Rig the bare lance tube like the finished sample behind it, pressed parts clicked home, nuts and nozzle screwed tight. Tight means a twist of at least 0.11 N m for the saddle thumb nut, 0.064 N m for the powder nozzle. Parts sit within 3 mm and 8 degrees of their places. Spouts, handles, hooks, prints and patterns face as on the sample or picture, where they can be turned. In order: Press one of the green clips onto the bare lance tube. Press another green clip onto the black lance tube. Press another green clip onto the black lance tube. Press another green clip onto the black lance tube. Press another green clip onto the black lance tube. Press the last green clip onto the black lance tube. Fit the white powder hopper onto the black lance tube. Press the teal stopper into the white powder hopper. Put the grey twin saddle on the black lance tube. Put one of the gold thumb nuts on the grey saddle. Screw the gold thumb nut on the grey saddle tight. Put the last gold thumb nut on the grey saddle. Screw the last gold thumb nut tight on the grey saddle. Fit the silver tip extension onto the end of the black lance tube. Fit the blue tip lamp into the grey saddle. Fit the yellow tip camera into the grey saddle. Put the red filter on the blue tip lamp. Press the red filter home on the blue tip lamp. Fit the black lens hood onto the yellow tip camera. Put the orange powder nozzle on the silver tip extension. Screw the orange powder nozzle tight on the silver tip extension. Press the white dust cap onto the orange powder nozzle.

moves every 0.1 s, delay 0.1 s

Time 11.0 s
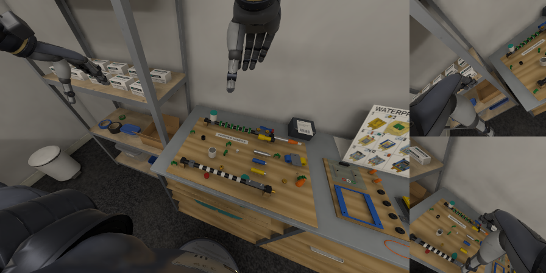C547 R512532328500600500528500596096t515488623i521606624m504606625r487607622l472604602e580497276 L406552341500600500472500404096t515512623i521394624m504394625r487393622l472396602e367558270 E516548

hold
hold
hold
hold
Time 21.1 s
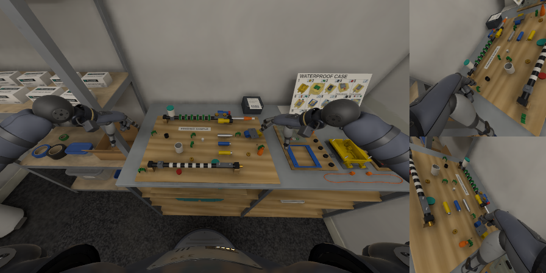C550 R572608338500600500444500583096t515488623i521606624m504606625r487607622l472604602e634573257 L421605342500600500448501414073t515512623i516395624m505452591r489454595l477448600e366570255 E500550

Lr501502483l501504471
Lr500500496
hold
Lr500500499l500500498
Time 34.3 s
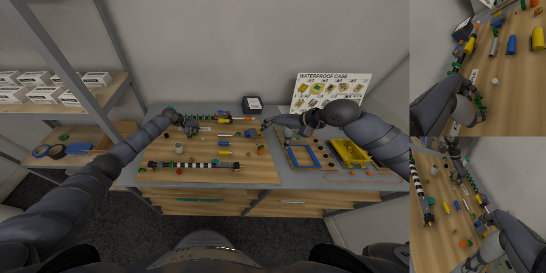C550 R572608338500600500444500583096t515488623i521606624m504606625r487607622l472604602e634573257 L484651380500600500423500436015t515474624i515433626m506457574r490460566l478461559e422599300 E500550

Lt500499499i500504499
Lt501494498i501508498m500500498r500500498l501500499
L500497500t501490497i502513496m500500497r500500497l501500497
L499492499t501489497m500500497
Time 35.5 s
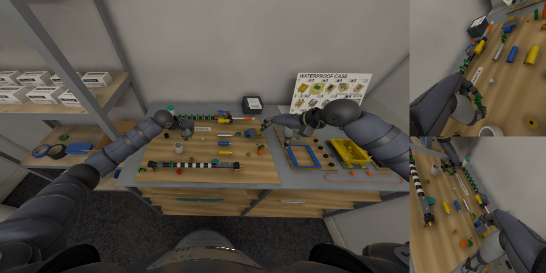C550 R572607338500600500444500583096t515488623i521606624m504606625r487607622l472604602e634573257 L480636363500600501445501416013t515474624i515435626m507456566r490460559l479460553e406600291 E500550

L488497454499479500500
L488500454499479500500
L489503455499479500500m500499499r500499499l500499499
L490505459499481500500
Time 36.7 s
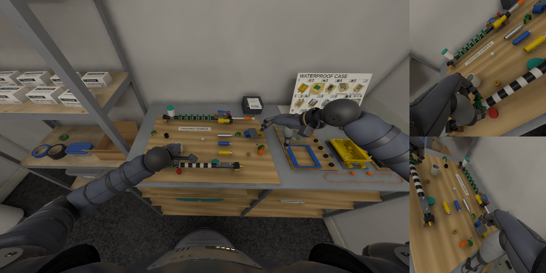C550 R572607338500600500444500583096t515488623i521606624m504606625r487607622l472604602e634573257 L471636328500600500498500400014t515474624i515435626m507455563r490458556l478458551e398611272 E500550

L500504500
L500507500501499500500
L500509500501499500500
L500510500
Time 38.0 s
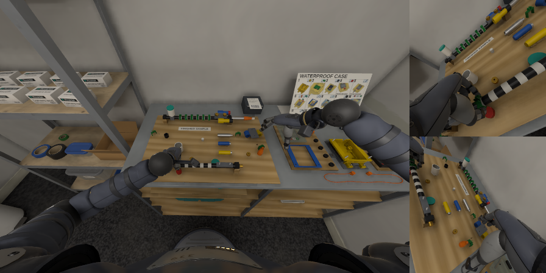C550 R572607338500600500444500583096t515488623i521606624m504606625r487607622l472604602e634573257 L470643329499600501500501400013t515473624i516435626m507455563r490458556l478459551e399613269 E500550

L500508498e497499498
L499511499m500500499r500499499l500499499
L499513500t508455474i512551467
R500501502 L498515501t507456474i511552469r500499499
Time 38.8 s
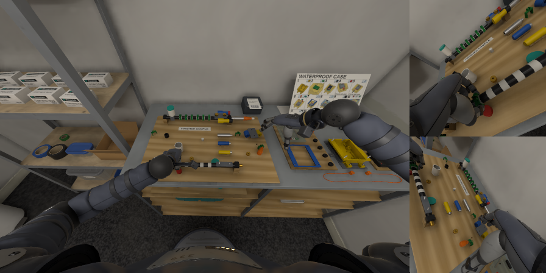C549 R572607339500600500444500583096t515488623i521606624m504606625r487607622l472604602e633573258 L470645329500600503500503400009t514467622i515430624m507456563r490457556l478458551e398613270 E500550

hold
hold
L498513502t503476490i505530490
L499509501t500499500i500501500
L500506501t500501500i500499500
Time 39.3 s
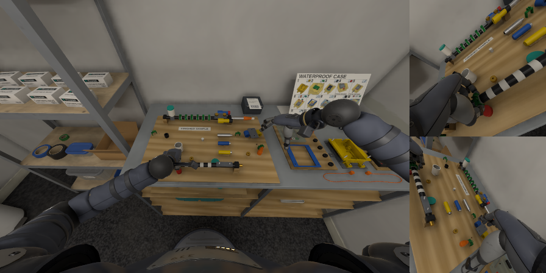C550 R572607339500600500444500583096t515488623i521606624m504606625r487607622l472604602e634573258 L470644329500600503500503400011t514469622i515431624m507456563r490457556l478458551e398613269 E500550

L500502500t500502500i500497500
L500495499t500502500i500496500
L499489500t500508500i500494500m500501503r500501502l500501501
L498481503500501500500t501510501i500495501m500500506r500500504l500500503
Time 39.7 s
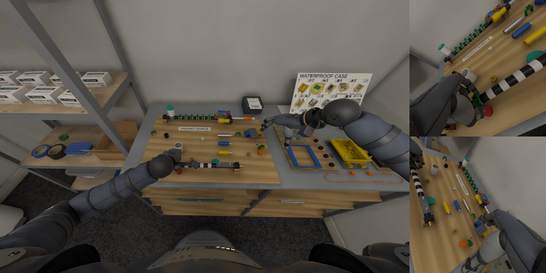C550 R572607338500600500444500583096t515488623i521606624m504606625r487607622l472604602e634573257 L471643327499600501500501400015t514471622i514427624m507456563r490457556l478458551e399613269 E500550

L494476508500504501500t501508502i500498501m500500506r500501504l500501503
L485479519501509502500i501502501m500500506r500501503l501502506
L477485528501513503500m499501505r500503504
L471491536501516503500m499500504r500502504l500500503e474471505
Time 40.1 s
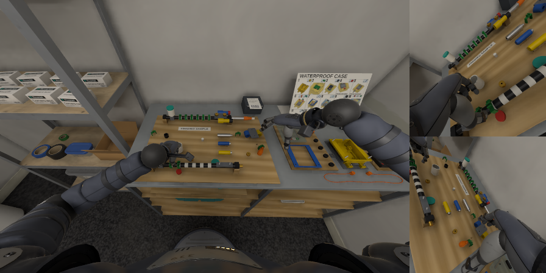C550 R572607338500600500444500583096t515488623i521606624m504606625r487607622l472604602e633573257 L466635333497600502491502400025t514481624i515424625m507456571r490458561l478460556e396609272 E500550

L467496541502518503500r500501504l500500502
L466500543502519503500
L466502543502519504500m500500501r500500502
L466504543502518504500l501500501
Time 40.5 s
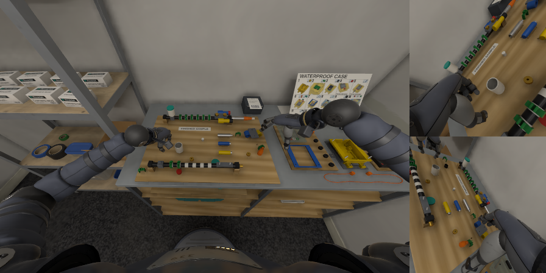C550 R572608338500600500444500583096t515488623i521606624m504606625r487607622l472604602e634573257 L451634354492600506461502408025t515481624i515425625m506456574r490460565l478461559e385595275 E500550

L466506543502518504500
L466508542502518504500t501501500
L466510541503518504500
L468512539503518504500
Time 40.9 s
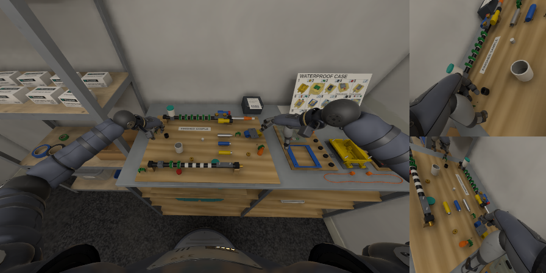C550 R572608338500600500444500583096t515488623i521606624m504606625r487607622l472604602e634573257 L437636370489599510441501419025t515481624i515425625m506457574r490460566l479460559e385590279 E500550

L472513536502517504500
L479512527502513503500
L486509517502509502500
L493505507
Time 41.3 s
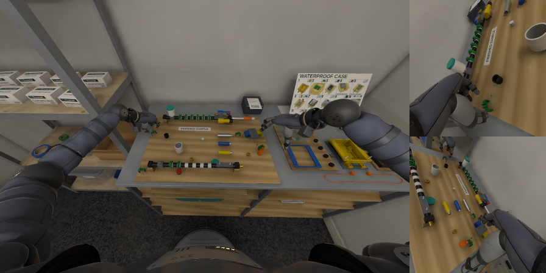C550 R572608338500600500444500583096t515488623i521606624m504606625r487607622l472604602e634573256 L426642384487598516424500435025t515481624i515425625m506457574r490460566l479460559e391589287 E500550

hold
hold
L499500500
hold
hold
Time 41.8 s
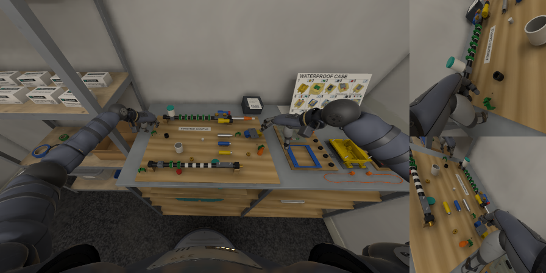C550 R572608338500600500444500583096t515488623i521606624m504606625r487607622l472604602e634573257 L426642385487598516423500436025t515481624i515425625m506457574r490460566l479460559e391589288 E500550

L500502500
L500505499
L500510499500499500500
L500513500
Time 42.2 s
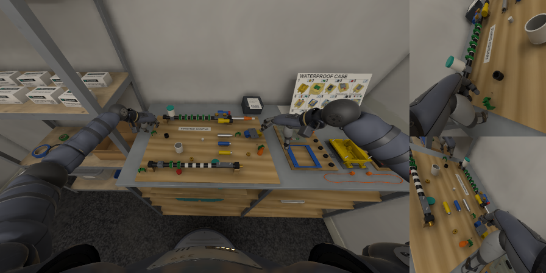C550 R572608338500600500444500583096t515488623i521606624m504606625r487607622l472604602e634573257 L426643385487598516423501436025t515481624i515425625m506457574r490460566l479460559e392590288 E500550

L500515500500499500500
L500514500
L500511500
L500507500
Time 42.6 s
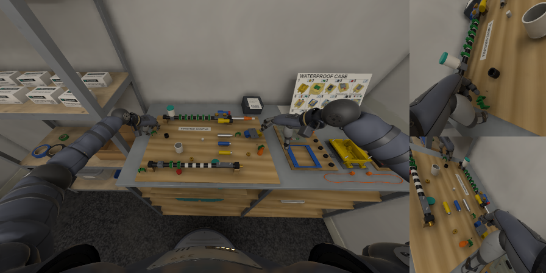C550 R572608338500600500444500583096t515488623i521606624m504606625r487607622l472604602e634573257 L426650385487598516424500435025t515481624i515425625m506457574r490460566l479460559e394592288 E500550

hold
hold
hold
L500500500t500491500i500508500
L500501500t500488500i500512500
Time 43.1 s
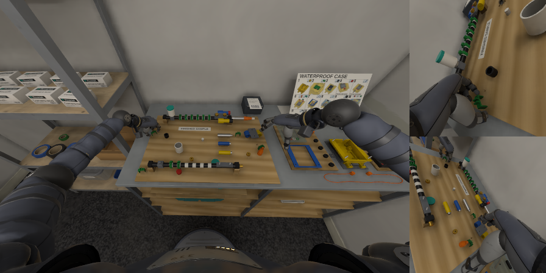C550 R572608338500600500444500583096t515488623i521606624m504606625r487607622l472604602e634573257 L426651385487598516424501435025t515481624i515425625m506457574r490460566l479460559e394593288 E500550

Lt500488500i500512500
Lt500497499i500504499
Lt500494498i501507498m500500498r500499498l500500498
L500500500t501489496i502511496m500500497r500500497
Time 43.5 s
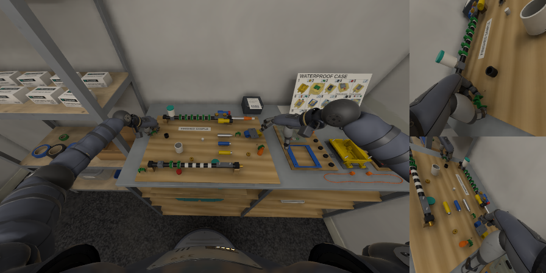C550 R572608338500600500444500583096t515488623i521606624m504606625r487607622l472604602e634573257 L426651385487598516424501435014t515474625i515433626m506456574r490460566l479460559e394593288 E500550

L500496500t501489497i501510497l500500497
L501491499t501488497i501511497m500500497r500500497
L504482496500498500500m500500497r500500497l501499498
L508475491500496500500m500500497l501499498
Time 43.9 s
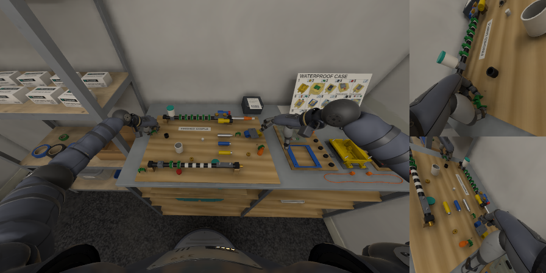C550 R572608338500600500444500583096t515488623i521606624m504606625r487607622l472604602e634573257 L426650385487598516424500435013t515473624i515434625m506456571r490460563l479460557e393592287 E500550

L516472483500492500500m500500497r500500497l501499498
L523473476499489500500
L529476470499487500500m500500497r500499497l500500498
L533481467500486500500
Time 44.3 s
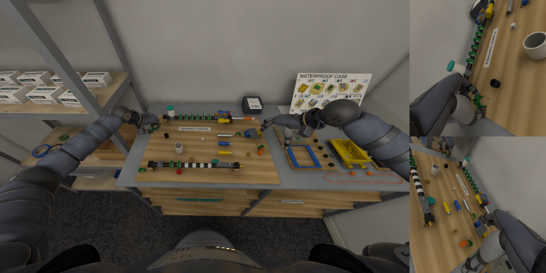C550 R572608338500600500444500583096t515488623i521606624m504606625r487607622l472604602e634573257 L432638378485598514432500427013t515473624i515434625m506456567r490460560l479459554e388589284 E500550

L535486465500485500500m500500497r500499498l500500498
L535490464499485500500
L536493464499485499500m500499498r499499498l500499498
L537496464500485499500e513513504
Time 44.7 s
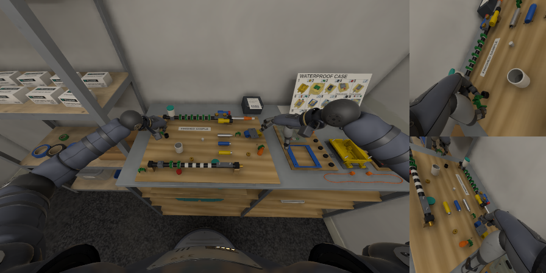C550 R572608338500600500444500583096t515488623i521606624m504606625r487607622l472604602e634573257 L446632363482598511449500414013t515473624i515434625m506456564r490459558l479459552e387592280 E500550

L536498464500485500500
L536500464499485500500r500498499
L536503464499485500500
L535506464500485500500
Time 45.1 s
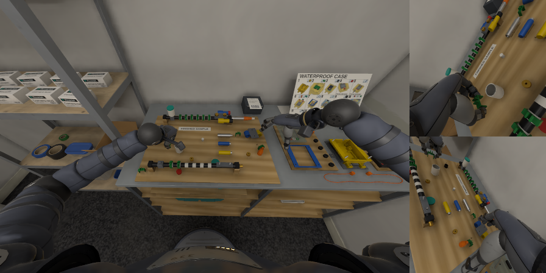C550 R572608338500600500444500583096t515488623i521606624m504606625r487607622l472604602e634573257 L462630347481598507470501405013t515473624i515434625m506455563r490458556l478458551e394599282 E500550

L533510466500485501500
L530512470499486501500
L523511478499490500500
L514509486500493500500
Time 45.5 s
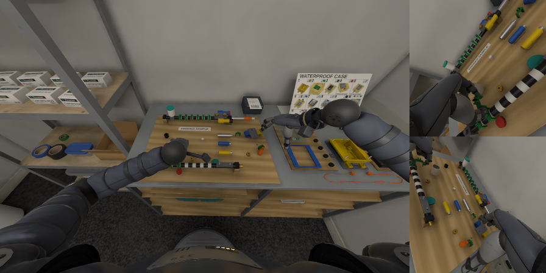C550 R572608338500600500444500583096t515488623i521606624m504606625r487607622l472604602e634573257 L476634332479598502491501400013t515473624i515434625m506455563r490457556l478458551e409609284 E500550

L506505493
hold
hold
hold
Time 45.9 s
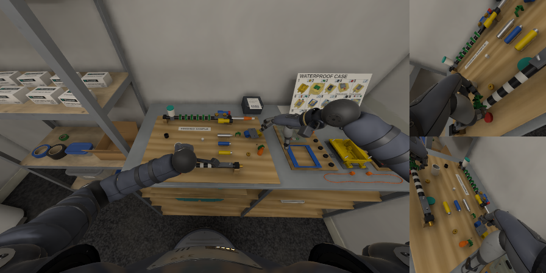C550 R572608338500600500444500583096t515488623i521606624m504606625r487607622l472604602e634573257 L480637328479598501498501400013t515473624i515434625m506455563r490457556l478458551e414612284 E500550

L499502500
L499503500500500501500
L499506500
L499509500
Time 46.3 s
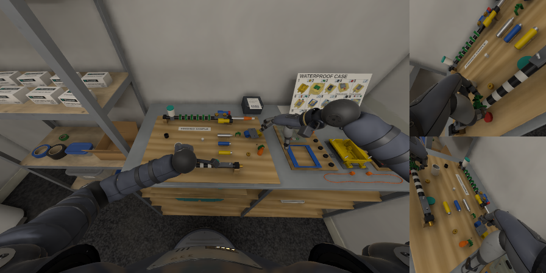C550 R572608338500600500444500583096t515488623i521606624m504606625r487607622l472604602e634573257 L480638328478598501498501400013t515473624i515434625m506455563r490457556l478458551e414613283 E500550

L499512500501500500500e496500498
L500512500
L500509500
L500505500
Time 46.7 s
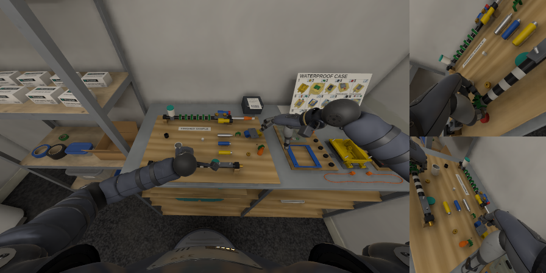C550 R572607338500600500444500583096t515488623i521606624m504606625r487607622l472604602e634573257 L479642328478598502498501400013t515473624i515434625m506455563r490457556l478458551e413613283 E500550

L500502500
hold
hold
L500502499500499501500t502476493i504523492m500500501r500501502l500500501
Lt505460482i508538481
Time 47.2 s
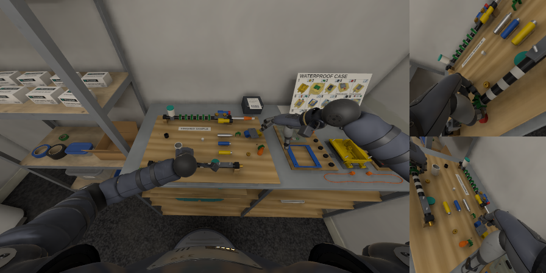C550 R572607338500600500444500583096t515488623i521606624m504606625r487607622l472604602e634573257 L479643328478598502498502400013t515473624i515434625m506455563r490457556l478458551e413613282 E500550

L499505498t507451472i510547470r500500501
L499508498i510548469
L498511499500500500500m500500499r500499499
L497513500t508455474i511550469l500500499
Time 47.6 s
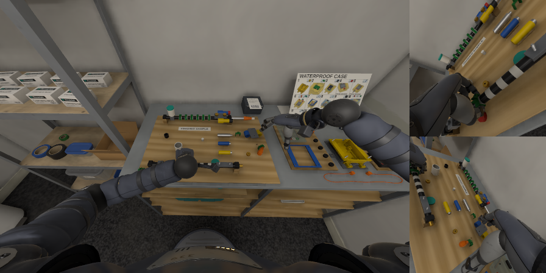C550 R572607339500600500444500583096t515488623i521606624m504606625r487607622l472604602e634573257 L480644328478597503498503400009t514468622i515431624m506455564r490457557l478458552e413614282 E500550

L497515501t508455473i511551470
L497517502
L496518503
L496518503
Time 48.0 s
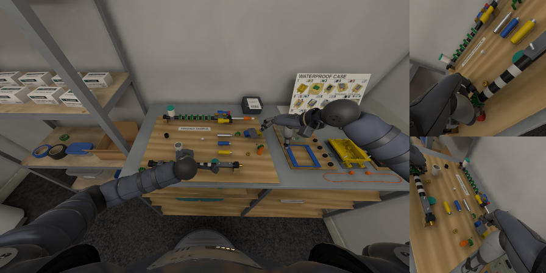C549 R572607339500600500444500583096t515488623i521606624m504606625r487607622l472604602e633573258 L479645329478598504499504400009t513466622i514430624m506455563r490457556l478458551e412614282 E500550

hold
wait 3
Rm500499500
Ri498500500m500485500r500492501l500499501
Ri496500500m500453485r500462496l502480507
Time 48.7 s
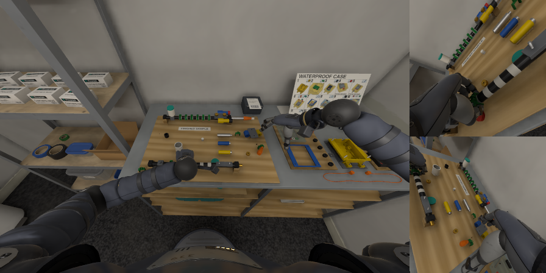C549 R572607339500600500444500583096t515488623i521606624m504606625r487607622l472604602e633573258 L479645329478597504499504400009t512466622i514430624m506455563r490457556l478458551e412614282 E500550

Ri495500500m501444465r502437471l505448499
Ri496500500m502456453r502445450l507437472
Rm502481463r502471453l505457453
Rr501493474l502484460
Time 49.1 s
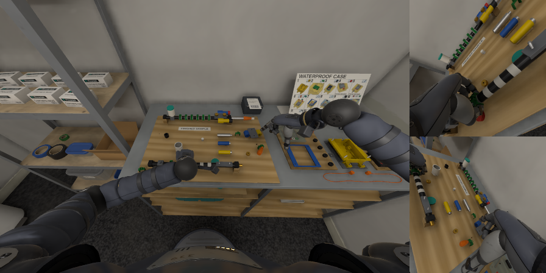C549 R572607339500600500444500583073t515488623i516605624m505546586r489542585l478544592e633573258 L479645329478597504499504400009t512466622i514430624m506455563r490457556l478458551e412614282 E500550

Rm501498493r501499493l500499483
Rm500499498r501500498l501500497
Rt500508501i500487501r500501495l501500496 L496514503t504476491i505530491
R499503505500498500500t500512501i500483501 L497510502t499500500i500501500
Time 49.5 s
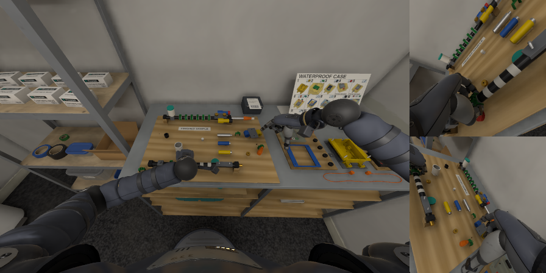C549 R572607339500600500444500583072t515488623i515605624m506543574r490540570l479538563e633573258 L479645329478597504499504400009t512466622i514429624m506455563r490457556l478458551e412614282 E500550

R500505507500495500500t500513501i500485501 L498506501t500501500i500498500
R500506508499491500500t500513500i500487500 L499504500t500502500i500497500
R501507507500489500500t500513500i500486500 L500497500t501502500i500497500
R502510507500487500500t500513500i500488500 L501491500t500502499i500496500
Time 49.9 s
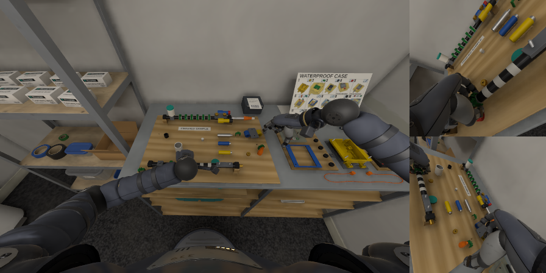C550 R572609339500600500438500579049t515502624i515587625m506543574r490540566l479539559e633574257 L479646327478597502499502400013t512470622i514427624m506455563r490457556l478458551e413614280 E500550

R503513508500485500500t500512500i500495500 L500484500t500502499i500498500
R503515510500483500500t500504500i500496500 L497477500500501500500t500504500i500501500m500500501r500501501l500500501
R504518511500482500500t501520497i502479496m500500498r500500498l500501499 L490472502499503499500t501508502i500502501m500501505r500502503l501501504e490488508
R503519512500481500500t500502500i500499500m500501500r500500501l500501500 L480469504499505498500t502508502m500502507r500503505l500501503
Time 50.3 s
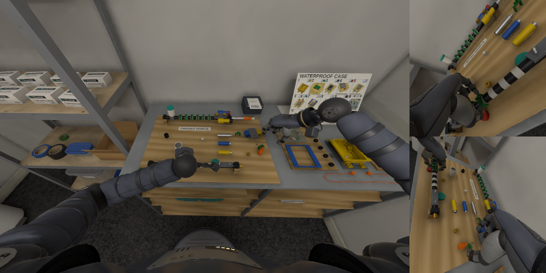C550 R573615344500600500420500560029t515516624i516575625m506543574r490540566l479539559e629579263 L479638327478598502497502400017t512473622i514425624m506455563r490457557l478458551e411612283 E500550

R503520512500481500500t500504500i500497500m500501500r500500501 L469468505499507497500t502506502m500501508r500502506l501502505
R503521512500480500500t499494501i498511502m500500501r500500501l500500501 L460470506498509496500t502503501i501500500m500500506r500500504l500500503
R503521512501480499500 L456472507498511496500i501499500m500500502r500500504l500500503
R503521512501481499500 L454474507498511495500t501501500m500500502r500500502l500500502
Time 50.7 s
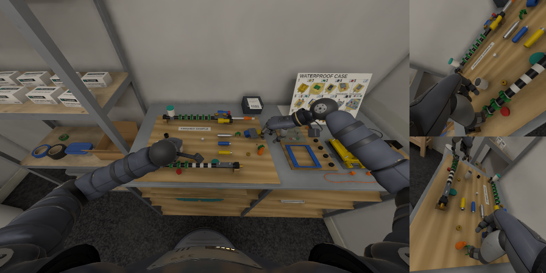C550 R575624349499600499406500535023t515520624i515572625m506544574r490540566l479539559e623585271 L465624330483598503486500401024t514480624i515426625m506457572r490459563l478460556e394602279 E500550

R504522511500481500500 L453476507498510495500m500500502r500500502e449462470
R504521511500482500500 L453477507498510496500r500500502
R503520510501483499500 L453478508498511495500l501500501
R503519509501484499500 L452480508498511495500
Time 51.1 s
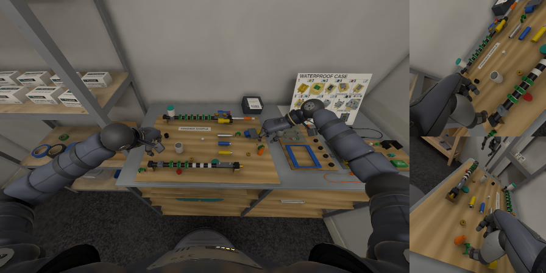C550 R577633354500600500400500508025t515519624i515575626m506544574r490540566l478539560e616589280 L445614333490599502470499405025t515481624i515425625m506457574r490460566l478460558e374585266 E500550

R503517508500485500500 L452482508498511495500
R502515507500487500500 L453485507498511495500l500501501
R501512505500491499500 L460489507499510495500
R501508503500494499500 L472493505500507496500
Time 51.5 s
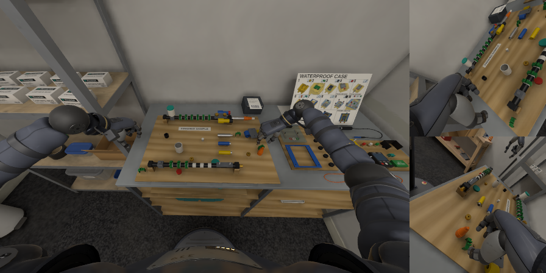C550 R578640357500600500401500487025t515519624i515575626m506544574r490540566l478539560e609589288 L424606337497600500455499411025t515481624i515425625m506457574r490460566l479461559e365568252 E500550

R501504502500497500500 L485498502500504498500
L495500501
hold
hold
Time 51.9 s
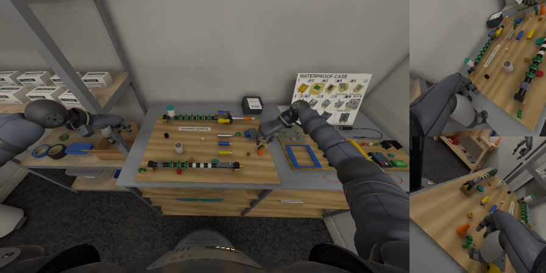C550 R578642358500600500401500483025t515519624i515575626m506544574r490540566l478539560e608589289 L419605338500600501450501413025t515481624i515425625m506457574r490460566l478461560e364566250 E500550

L500500499
R500501499
R501504499
R501508500
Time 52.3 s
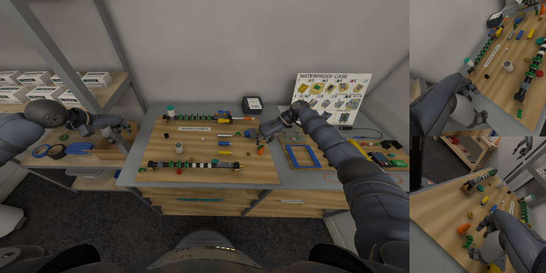C550 R578643358500600500401500483025t515519624i515575626m506544574r490540566l478539560e608589289 L419605338500600501450501413025t515481624i515425625m506457574r490460566l478461560e364566250 E500550

R500512500
R500514500
R500515500
R500513499
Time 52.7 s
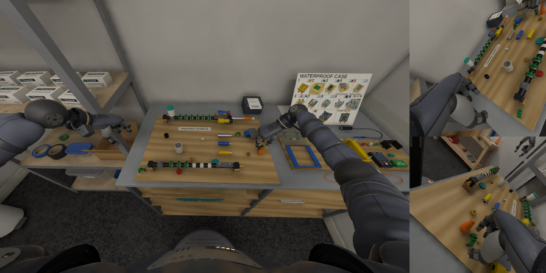C550 R578648358500600500401500483025t515519624i515575626m506544574r490540566l478539560e606591289 L419605338500600501450500413025t515481624i515425625m506457574r490460566l478461560e364566250 E500550

R500509499
R500505500 L500500500
hold
hold
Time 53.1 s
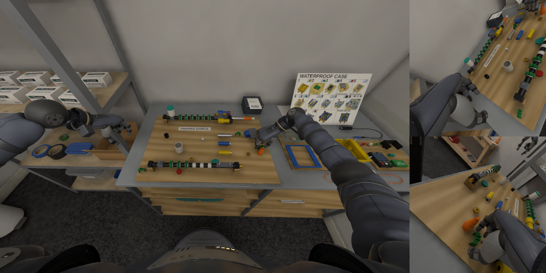C550 R578651358500600500401500483025t515519624i515575626m506544574r490540566l478539560e605592289 L419605338500600501450500413025t515481624i515425625m506457574r490460566l478461560e364566250 E500550

hold
Rt500509500i500490500
R501501499t500503500i500496500
Rt501507499i501493499m500500499r500500499l500500499
R500500500t500504500i500494500m500500501r500501500l501500500
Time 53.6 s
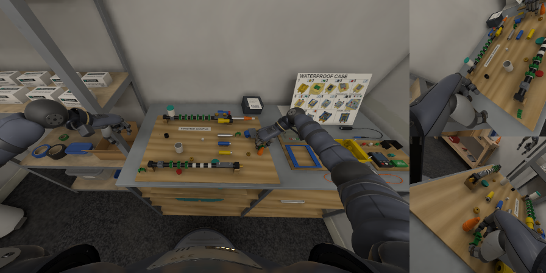C550 R578651357500600500401500483017t515524624i515569626m506543574r490540566l478539559e605592289 L419605338500600501450500413025t515481624i515425625m506457574r490460566l478461560e364566250 E500550

Rt500503500r500501500
R500499500t500499500i500499500m500500501
R500496500t501503499i501496498m500500499r500500499l500500499
R499491500500501500500t501509498i501493497m500500497r500500497l500500497
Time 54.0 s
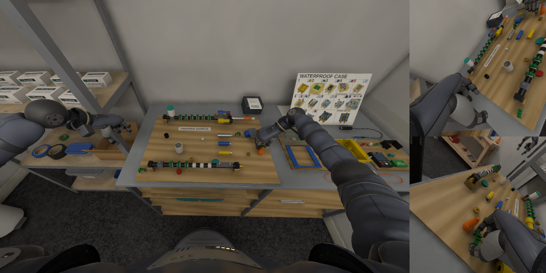C550 R578651357500600500401500483016t515524624i515567626m506543575r490541566l479539559e605592289 L419605338500600501450500413025t515481624i515425625m506457574r490460566l478461560e364566250 E500550

R496481498500504500500t501511497i501491497
R491473496500508500500m500500497r500500497
R482468492500514500500t500511498i501490498m500500497r500500497l501501498e520495483
R474467488500520500500m500500497l501501498e523494479
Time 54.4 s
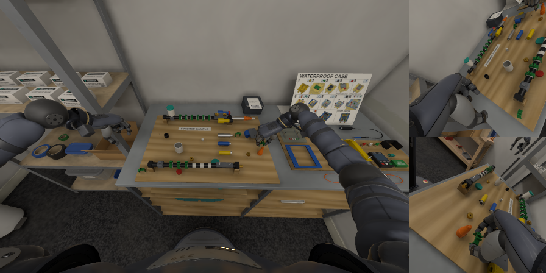C550 R574640356500600500400500495014t515526624i515566625m506543571r490541562l479540556e611590284 L419605338500600500450500413025t515481624i515425625m506457574r490460566l478461560e364566250 E500550

R467470484500524501500m500500497r500500497l501501498e521497477
R462475483500526501500m500500497r500500497l500500498
R460481482500528501500
R459485483500528501500m500500497r500501497l500500498
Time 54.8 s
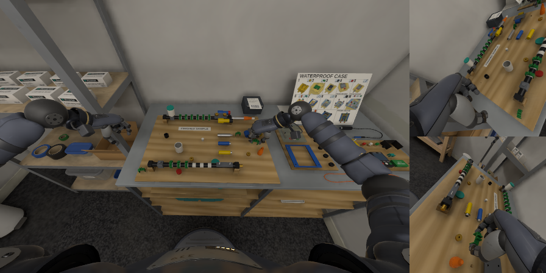C550 R558629349501600500406500533013t515527624i515566625m506544567r490540559l479540554e619589275 L419605338500600501450500413025t515481624i515425625m506457574r490460566l478461560e364566250 E500550

R458490482500528501500
R458493481500528501500m500500497l500501498
R458496481500528501500
R459498482500529501500m500501498r499501499
